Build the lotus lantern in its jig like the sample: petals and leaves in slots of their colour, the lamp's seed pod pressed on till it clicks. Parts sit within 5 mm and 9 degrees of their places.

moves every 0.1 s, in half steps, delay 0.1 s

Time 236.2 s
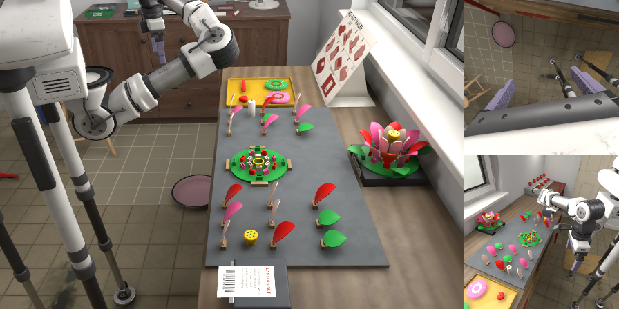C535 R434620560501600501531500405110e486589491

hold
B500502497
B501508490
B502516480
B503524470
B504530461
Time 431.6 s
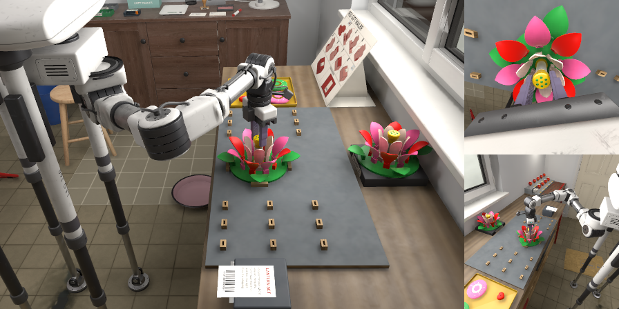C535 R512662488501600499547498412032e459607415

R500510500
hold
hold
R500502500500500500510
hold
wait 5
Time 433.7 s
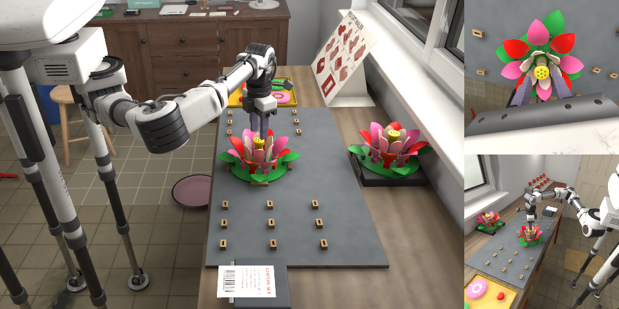C535 R512653488501600499547498412042e458603416

R498422502e495464509
R498432502e497470509
R500446500e497476507
R500464500e499486504
R500478500e498490502
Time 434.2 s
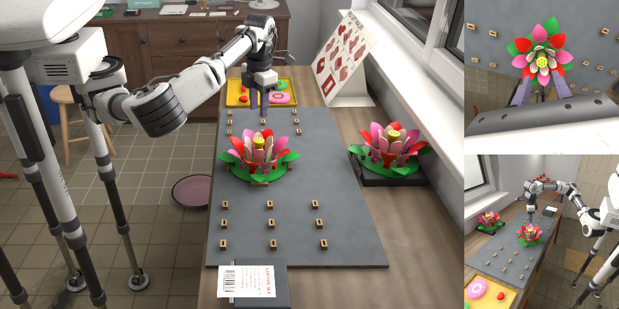C535 R512636488501600499547498411042e457594418

Re498496500
hold
hold
hold
hold
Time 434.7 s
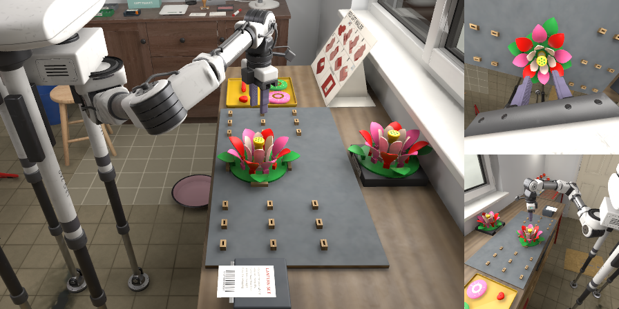C535 R512634488501600498546498411042e457593419

hold
hold
hold
hold
hold
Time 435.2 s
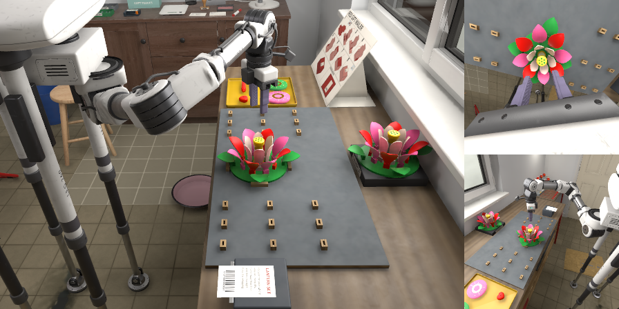C535 R512634488501600498546498411042e457593419

done
